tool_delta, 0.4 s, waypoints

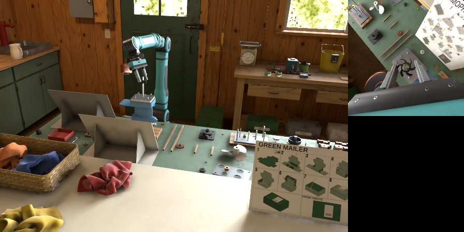R -184 590 1842, 32 90 -30, -68 0 -73, 45. Base. Camera 967, 1 41 91, 100 -2 0

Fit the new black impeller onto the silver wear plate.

R473500556500500500487 B500500500
